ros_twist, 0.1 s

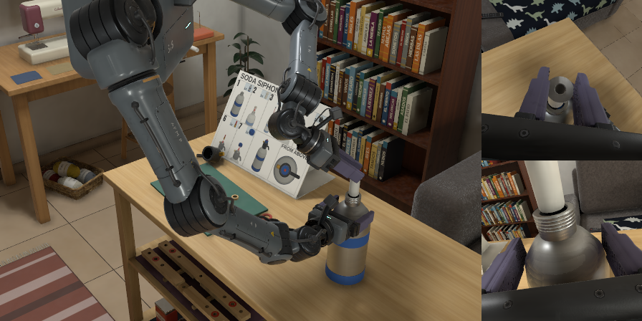R 482 79 982, 52 85 -7, 85 -52 0, 91. L 481 80 1091, 81 11 -58, 13 -99 -1, 31. Base. Camera 438 -1180 1847, -16 85 -51, 98 18 0

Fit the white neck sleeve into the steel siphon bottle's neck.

right_twist: {linear: {x: 0.000, y: 0.000, z: 0.000}, angular: {x: 0.00, y: 0.00, z: 0.00}}
right_gripper: {position: 0.081}
left_twist: {linear: {x: 0.005, y: -0.003, z: -0.099}, angular: {x: 0.00, y: 0.00, z: 0.00}}
left_gripper: {position: 0.000}
cmd_vel: {linear: {x: 0.000, y: 0.000}, angular: {z: 0.00}}
